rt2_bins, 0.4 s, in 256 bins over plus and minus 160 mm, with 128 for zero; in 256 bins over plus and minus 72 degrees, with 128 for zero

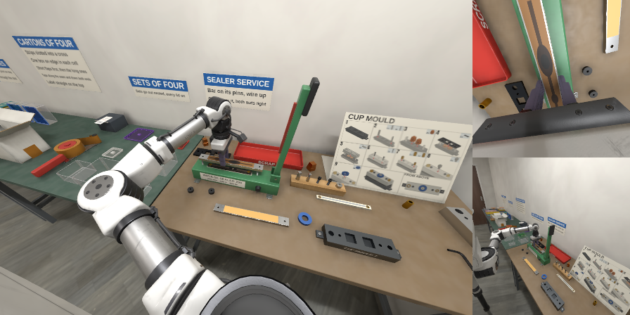R 705 216 904, 1 -3 -100, -100 -4 0, 29. Base. Camera 251 25 1340, 73 22 -65, 29 -96 0

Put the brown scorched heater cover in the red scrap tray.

0 178 92 140 128 128 129 255 128 128 128
